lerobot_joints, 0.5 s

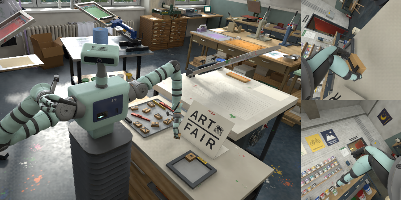R joints 30 82 29 132 66 -83 147, 395 -346 678, 88 48 3, 44 -82 35, 81, tips 13 -10 103, 18 89 104, 3 90 105. L joints 10 115 -84 117 46 40 -27, 204 473 85, 33 10 -94, -58 80 -12, 55, tips 13 -6 104, 17 -73 106, 3 -73 105. Torso joints 360. Base. Camera 1043 -560 1083, -65 58 -49, 63 77 9
{"right_j1.pos": 30.4, "right_j2.pos": 82.2, "right_j3.pos": 29.3, "right_j4.pos": 132.1, "right_j5.pos": 65.6, "right_j6.pos": -83.0, "right_j7.pos": 147.3, "right_grip.pos": 100, "right_thumb_x.pos": 12.6, "right_thumb_y.pos": -10.3, "right_thumb_z.pos": 103.3, "right_index_x.pos": 17.8, "right_index_y.pos": 89.0, "right_index_z.pos": 104.3, "right_middle_x.pos": 3.4, "right_middle_y.pos": 89.6, "right_middle_z.pos": 105.3, "left_j1.pos": 10.4, "left_j2.pos": 114.8, "left_j3.pos": -83.5, "left_j4.pos": 117.0, "left_j5.pos": 45.5, "left_j6.pos": 40.0, "left_j7.pos": -27.2, "left_grip.pos": 68, "left_thumb_x.pos": 12.5, "left_thumb_y.pos": -6.0, "left_thumb_z.pos": 104.5, "left_index_x.pos": 17.2, "left_index_y.pos": -73.0, "left_index_z.pos": 105.6, "left_middle_x.pos": 2.9, "left_middle_y.pos": -73.4, "left_middle_z.pos": 105.1, "t1.pos": 359.6, "forward.pos": 0.0, "left.pos": 0.0, "turn_left.pos": 0.0}

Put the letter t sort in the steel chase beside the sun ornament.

{"right_j1.pos": 30.4, "right_j2.pos": 82.2, "right_j3.pos": 29.2, "right_j4.pos": 132.0, "right_j5.pos": 65.6, "right_j6.pos": -82.9, "right_j7.pos": 147.3, "right_grip.pos": 100, "right_thumb_x.pos": 12.6, "right_thumb_y.pos": -10.3, "right_thumb_z.pos": 103.3, "right_index_x.pos": 17.8, "right_index_y.pos": 89.0, "right_index_z.pos": 104.3, "right_middle_x.pos": 3.4, "right_middle_y.pos": 89.6, "right_middle_z.pos": 105.3, "left_j1.pos": 27.9, "left_j2.pos": 101.6, "left_j3.pos": -75.1, "left_j4.pos": 105.6, "left_j5.pos": -12.0, "left_j6.pos": 31.1, "left_j7.pos": 28.9, "left_grip.pos": 49, "left_thumb_x.pos": 13.5, "left_thumb_y.pos": -27.4, "left_thumb_z.pos": 102.4, "left_index_x.pos": 17.2, "left_index_y.pos": -60.2, "left_index_z.pos": 104.6, "left_middle_x.pos": 3.2, "left_middle_y.pos": -66.2, "left_middle_z.pos": 104.2, "t1.pos": 359.4, "forward.pos": 0.1, "left.pos": 0.1, "turn_left.pos": 0.0}
